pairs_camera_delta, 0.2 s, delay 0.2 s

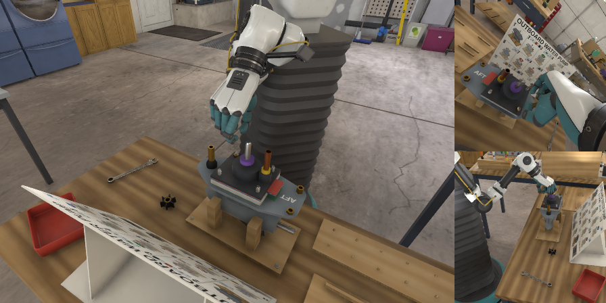R 22 -29 539, -2 79 61, -50 52 -69, 10, tips 17 29 107, 18 64 108, 6 43 74, -10 40 66, -21 40 59. Base. Camera 562, 1 -79 -61

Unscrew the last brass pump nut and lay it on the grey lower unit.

position x=-4 y=+29 z=+45 rotation rx=+0.3 ry=-1.1 rz=-1.6 grip=+1 thumb thumb_x=+0 thumb_y=+0 thumb_z=+0 index index_x=+0 index_y=+1 index_z=+0 middle middle_x=+0 middle_y=+0 middle_z=+0 ring ring_x=+0 ring_y=-1 ring_z=+0 little little_x=+0 little_y=+0 little_z=+0 | base forward=+0 left=+0 turn_left=+0.0
